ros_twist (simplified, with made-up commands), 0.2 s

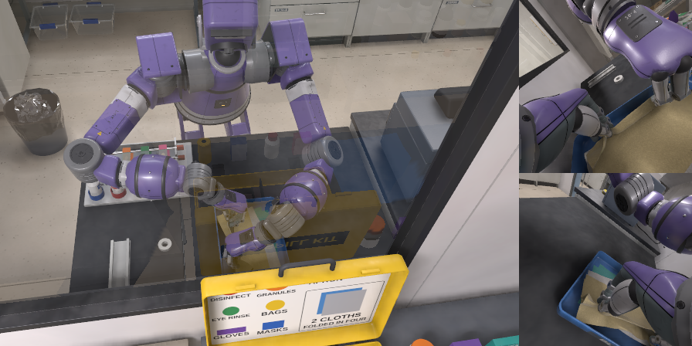R 402 -65 48, -1 -9 -100, 13 99 -9, 0, tips 16 41 125, 22 50 126, 5 47 126, -12 47 121. L 535 -82 49, -2 -9 -100, 13 99 -9, 0, tips 14 -43 125, 22 -53 126, 5 -51 126, -13 -47 122. Base. Camera 1152 -252 1169, -61 22 -76, 28 96 5

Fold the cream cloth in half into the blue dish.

right_twist: {linear: {x: 0.003, y: -0.009, z: 0.005}, angular: {x: 0.00, y: 0.00, z: 0.00}}
right_gripper: {position: 0.000}
right_thumb: {thumb_x: -0.012, thumb_y: -0.119, thumb_z: 0.047}
right_index: {index_x: 0.008, index_y: 0.093, index_z: 0.032}
right_middle: {middle_x: -0.002, middle_y: 0.076, middle_z: 0.018}
right_ring: {ring_x: -0.003, ring_y: 0.049, ring_z: 0.001}
left_twist: {linear: {x: 0.000, y: -0.009, z: 0.000}, angular: {x: 0.00, y: 0.00, z: 0.00}}
left_gripper: {position: 0.000}
left_thumb: {thumb_x: -0.010, thumb_y: 0.132, thumb_z: 0.052}
left_index: {index_x: 0.013, index_y: -0.093, index_z: 0.032}
left_middle: {middle_x: -0.004, middle_y: -0.064, middle_z: 0.016}
left_ring: {ring_x: 0.000, ring_y: -0.046, ring_z: 0.000}
cmd_vel: {linear: {x: 0.000, y: 0.000}, angular: {z: 0.00}}
